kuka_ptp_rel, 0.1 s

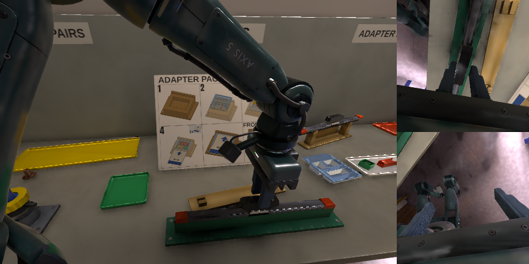R joints 10 132 22 115 -38 97 -147, 285 -304 260, 0 0 -100, 0 -100 0, 110. L joints 148 0 -139 103 -25 54 172, 395 22 93, 0 -1 -100, 86 51 0, 25. Torso joints 249. Base. Head 24 29. Camera 112 37 384, 80 36 -49, 41 -91 0

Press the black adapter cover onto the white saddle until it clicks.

L: PTP_REL {A1 0.18, A2 0.11, A3 0.07, A4 -0.07, A5 0.08, A6 0.27, A7 -0.07}
